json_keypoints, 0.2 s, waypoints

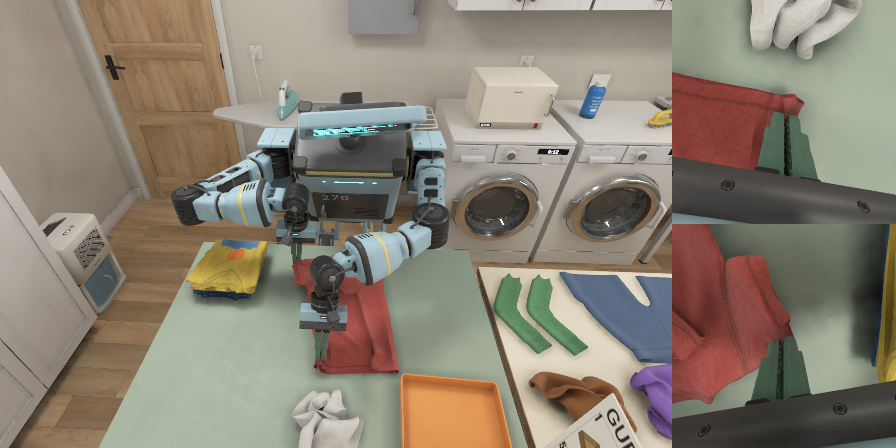R 370 -151 76, 1 -7 -100, 7 -99 7, 3. L 671 -49 38, 47 -5 -88, 7 -99 9, 3. Base. Camera 1199 36 869, -78 -6 -62, -7 100 -1
{"right": {"points": [368.3, -143.1, 195.8, 368.9, -140.1, 75.4, 370.6, -162.6, 76.9]}, "left": {"points": [614.8, -42.8, 143.8, 671.8, -60.3, 39.0, 670.3, -37.4, 36.9]}, "base": [0.0, 0.0, 0.000]}

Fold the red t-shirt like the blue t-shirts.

{"right": {"points": [367.2, -111.0, 209.2, 367.4, -112.5, 88.6, 369.3, -137.9, 91.6]}, "left": {"points": [612.8, -27.0, 145.4, 670.7, -53.0, 42.9, 669.1, -28.8, 38.8]}}
